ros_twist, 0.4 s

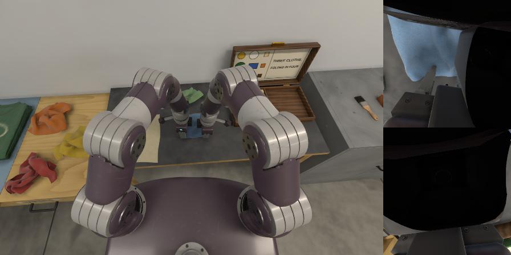R 443 -69 22, 6 1 -100, 100 0 6, 34. L 452 41 19, 3 -3 -100, -100 4 -3, 52. Base. Head 0 60. Camera 11 0 830, 49 0 -87, 0 -100 0

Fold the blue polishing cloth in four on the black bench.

right_twist: {linear: {x: 0.000, y: -0.001, z: -0.004}, angular: {x: 0.00, y: -0.06, z: 0.06}}
right_gripper: {position: 0.037}
left_twist: {linear: {x: 0.003, y: 0.000, z: 0.005}, angular: {x: 0.00, y: -0.04, z: 0.02}}
left_gripper: {position: 0.052}
cmd_vel: {linear: {x: 0.000, y: 0.000}, angular: {z: 0.000}}
head: {pan: 0.00, tilt: 0.00}
